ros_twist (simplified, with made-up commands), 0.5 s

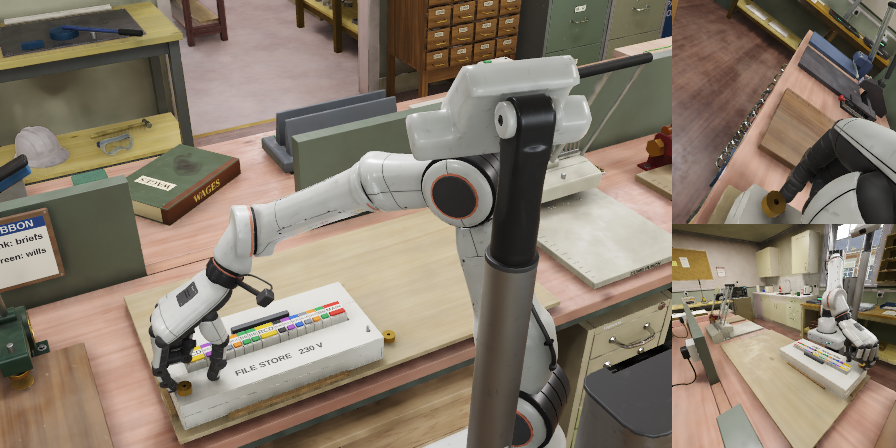R 444 399 104, 0 1 -100, 7 100 1, 30, tips 22 32 177, 21 104 178, 9 62 106, -14 57 94, -30 55 85. Base. Camera -523 566 1009, 77 -36 -53, -44 -90 -3

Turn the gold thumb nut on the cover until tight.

twist: {linear: {x: -0.009, y: -0.064, z: 0.000}, angular: {x: 0.00, y: 0.00, z: 0.00}}
gripper: {position: 0.028}
thumb: {thumb_x: 0.000, thumb_y: 0.000, thumb_z: 0.000}
index: {index_x: 0.001, index_y: -0.004, index_z: -0.002}
middle: {middle_x: 0.000, middle_y: 0.000, middle_z: 0.000}
ring: {ring_x: 0.000, ring_y: 0.000, ring_z: 0.000}
little: {little_x: 0.000, little_y: 0.000, little_z: 0.000}
cmd_vel: {linear: {x: 0.000, y: 0.000}, angular: {z: 0.000}}
